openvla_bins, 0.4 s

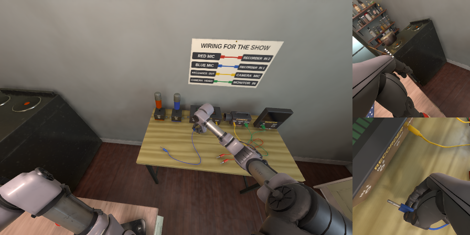R 139 85 887, -62 40 67, 75 56 36, 9, tips 14 35 124, 21 59 126, 5 60 125, -12 43 56, -28 40 51. L -448 254 401, -3 59 81, 92 34 -21, 96, tips 15 12 123, 26 -105 124, 5 -106 125, -16 -106 122, -40 -102 103. Base. Head -46 49. Camera 779, 0 -66 -75

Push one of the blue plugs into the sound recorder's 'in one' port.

131 113 151 128 129 129 0 129 130 127 128 127 127 128 127 127 128 128 128 128 128 128 128 128 128 128 128 128 255 128 128 128 128 128 128 128 128 128 128 128 128 128 128 128 128 128 128 128 128
